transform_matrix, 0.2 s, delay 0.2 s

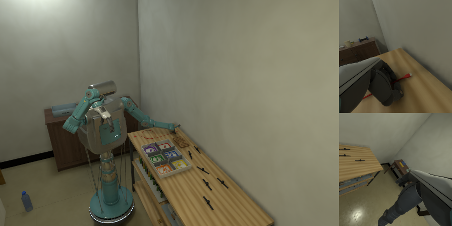R 505 -257 638, 0 0 -100, 100 0 0, 96, tips 15 -12 123, 21 106 124, 4 106 125. L 187 766 -3, 13 45 -88, 95 -33 -2, 5, tips 18 -33 106, 18 -62 107, 6 -43 74. Base. Camera 1649 -932 1406, -60 66 -46, 73 68 3
right matrix: 0.000 1.000 0.000 0.505 1.000 0.000 0.000 -0.257 0.000 0.000 -1.000 0.638; gripper: 0.096; thumb: 0.015 -0.012 0.123; index: 0.021 0.106 0.124; middle: 0.004 0.106 0.125
left matrix: 0.298 0.945 0.134 0.187 0.833 -0.326 0.448 0.766 0.467 -0.022 -0.884 -0.003; gripper: 0.005; thumb: 0.018 -0.033 0.106; index: 0.018 -0.062 0.107; middle: 0.006 -0.043 0.074
base: 0.000 0.000 0.000

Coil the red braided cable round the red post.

right matrix: 0.000 1.000 0.000 0.505 1.000 0.000 0.000 -0.258 0.000 0.000 -1.000 0.639
left matrix: 0.298 0.945 0.133 0.187 0.833 -0.325 0.448 0.765 0.467 -0.023 -0.884 -0.003; gripper: 0.001; thumb: 0.017 -0.037 0.107; index: 0.018 -0.059 0.108; middle: 0.006 -0.044 0.075
